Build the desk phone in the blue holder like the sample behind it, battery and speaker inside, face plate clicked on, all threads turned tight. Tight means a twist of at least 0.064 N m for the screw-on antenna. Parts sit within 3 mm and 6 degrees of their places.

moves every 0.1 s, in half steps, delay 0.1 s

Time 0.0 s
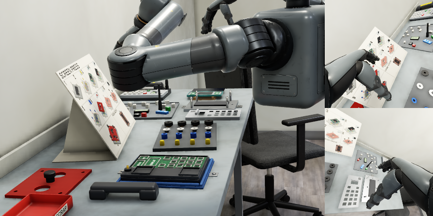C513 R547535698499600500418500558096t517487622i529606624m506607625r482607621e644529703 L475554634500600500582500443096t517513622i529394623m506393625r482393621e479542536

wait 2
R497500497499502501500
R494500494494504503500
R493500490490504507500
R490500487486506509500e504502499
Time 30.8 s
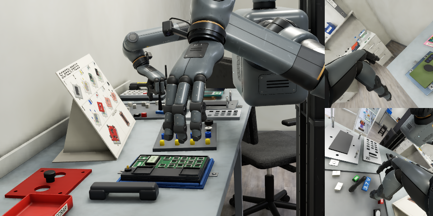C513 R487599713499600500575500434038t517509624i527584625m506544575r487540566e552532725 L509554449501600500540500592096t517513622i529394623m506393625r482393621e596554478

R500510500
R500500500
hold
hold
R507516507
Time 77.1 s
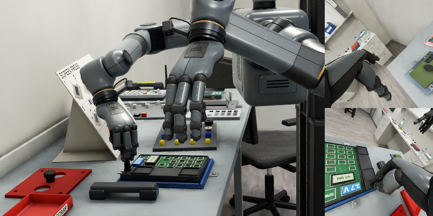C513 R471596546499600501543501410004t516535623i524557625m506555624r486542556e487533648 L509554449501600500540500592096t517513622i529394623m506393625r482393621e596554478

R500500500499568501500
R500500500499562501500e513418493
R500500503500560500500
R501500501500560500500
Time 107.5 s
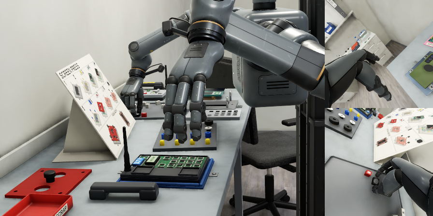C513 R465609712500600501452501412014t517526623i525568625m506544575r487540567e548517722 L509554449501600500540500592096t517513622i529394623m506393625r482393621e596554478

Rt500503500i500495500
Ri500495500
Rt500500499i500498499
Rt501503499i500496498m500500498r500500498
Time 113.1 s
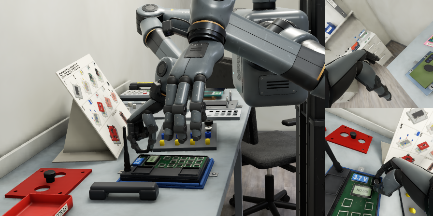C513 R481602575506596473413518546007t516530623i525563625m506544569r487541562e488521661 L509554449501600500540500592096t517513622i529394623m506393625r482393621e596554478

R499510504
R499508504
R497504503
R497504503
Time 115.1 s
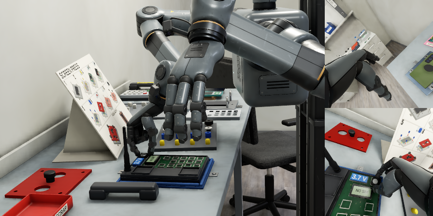C513 R480604575506596472413519546012t517526623i525564624m506544569r487541562e488523662 L509554449501600500540500592096t517513622i529394623m506393625r482393621e596554478

R496482507
R499484504t500499500i500499499m500500503r500499502
Ri500498499m500500504r500499504
Rm500500504r500499504
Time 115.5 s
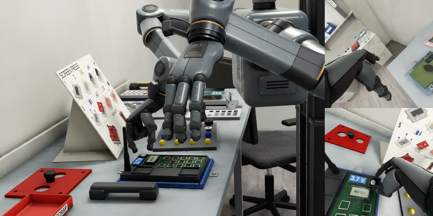C513 R480602576506596473413519546014t517526623i526569625m506544571r487541563e488522663 L509554449501600500540500592096t517513622i529394623m506393625r482393621e596554478

Rm500500503r500500503
hold
Rt500499500
R500498500
hold
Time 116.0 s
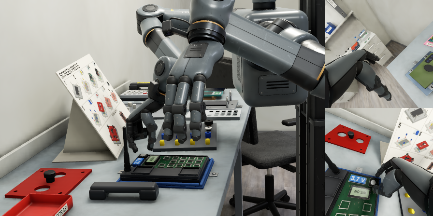C513 R480602576506596473413519546015t516525623i525569625m506544575r487540566e488522663 L509554449501600500540500592096t517513622i529394623m506393625r482393621e596554478

hold
hold
R500470500e504478501
R499434501t501503500i500497500m500500499r500500499e509460511
R500402500t501501500i500499500m500500501r500500501e513448518
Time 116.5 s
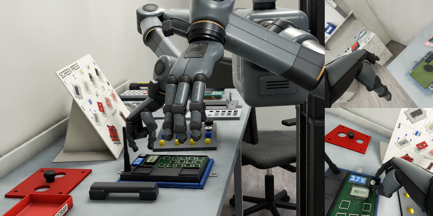C513 R480599576506596472413519546015t516524623i525569625m506544575r487540566e489520663 L509554449501600500540500592096t517513622i529394623m506393625r482393621e596554478

R499382501t501502500i500499500m500500501r500500501e519440518
R497370506t500503500i500497500m500500498r500500499e524434524
R493372516501504501500t500499500i500499500m500500499r500499500
R478390545503508500500t500502499i500497499m500500498r500500498
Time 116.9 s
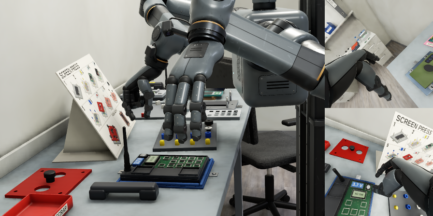C513 R480575577506596472413519546012t517527623i525567625m506544575r487540567e492507668 L509554449501600500540500592096t517513622i529394623m506393625r482393621e596554478

R462418578504514499500t500499500i500501500m500500501r500500501
R451454604506518500500i500501500
R446484618507520501500i500501501
R443498621506520500500m500500501e547504580
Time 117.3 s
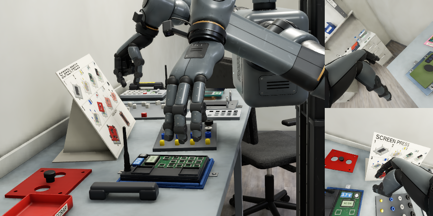C513 R473557592503597474418517555011t517527623i525565624m506544574r487540566e500501681 L509554449501600500540500592096t517513622i529394623m506393625r482393621e596554478

R443500621506522500500
R446500618507522501500
R446502618507522501500
R447500619507522501500
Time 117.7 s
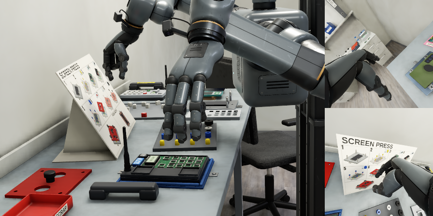C513 R460557618499597478428515567012t517526623i525566625m506544575r487540567e510503698 L509554449501600500540500592096t517513622i529394623m506393625r482393621e596554478

R450500622507522501500e547506543
R459500625506522500500e550502538
R468500626506524500500
R480500629508524500500
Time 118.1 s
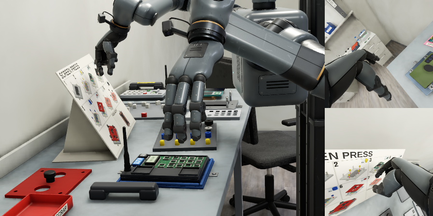C513 R449557644496598482439512579012t517526623i525566625m506544575r487540567e521505707 L509554449501600500540500592096t517513622i529394623m506393625r482393621e596554478

R490500630508524500500
R502498632507526499500
R517500631507526499500
R529500627507526499500
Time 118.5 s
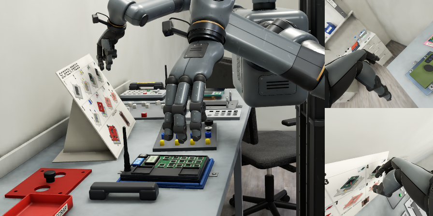C513 R447557672494599488455508589012t517526623i525566625m506544575r487540567e532507715 L509554449501600500540500592096t517513622i529394623m506393625r482393621e596554478

R542500623508526497500
R553498620507524496500
R562498614506524497500
R572500610506524497500
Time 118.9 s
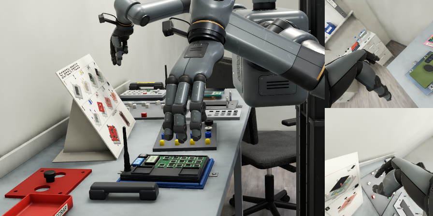C513 R455557700494600494473504596012t517526623i525566625m506544575r487540567e547509720 L509554449501600500540500592096t517513622i529394623m506393625r482393621e596554478

R580500604507524496500
R583500601507522496500
R581500600506522497500e581508495
R581500600504522496500e573510491
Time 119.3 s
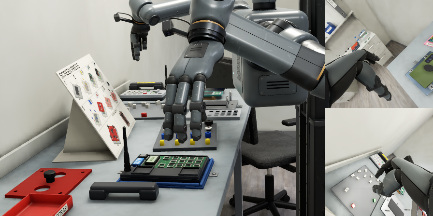C513 R472557723496600499490500599012t517526623i525566625m506544575r487540567e566509721 L509554449501600500540500592096t517513622i529394623m506393625r482393621e596554478

R581502603504522496500e566508487
R577514596506522494500e556502485
R569528584504520496500e544502487
R550542560503514497500
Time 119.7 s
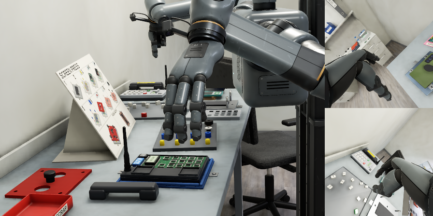C513 R489558745498600502506498600012t517526623i525566625m506544575r487540567e581510718 L509554449501600500540500592096t517513622i529394623m506393625r482393621e596554478

R533550538503508497500
R517556520501504499500
R507562510
R503564506
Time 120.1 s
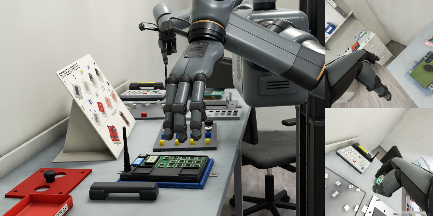C513 R497568754501600504513496599012t517526623i525566625m506544575r487540567e585510717 L509553449501600500540500592096t517513622i529394623m506393625r482393621e596554478

R501564501
R501564499
R501564499
R500564500
